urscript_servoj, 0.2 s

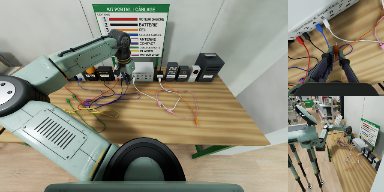R joints -71 109 81 109 -110 -88 -11, 684 91 100, 7 -4 -100, -49 -87 0, 14. Torso joints 580. Base. Head 0 50. Camera 233 0 504, 64 0 -77, 0 -100 0
servoj([-1.2337, 1.8946, 1.4075, 1.9031, -1.9157, -1.5306, -0.1881])
rq_move(226)
set_torso([0.580])
set_base([0.000, 0.000, 0.0000])
set_head([0.0009, 0.8785])

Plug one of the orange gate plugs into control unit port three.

servoj([-1.2326, 1.8979, 1.4075, 1.9024, -1.9169, -1.5312, -0.1832])
rq_move(255)
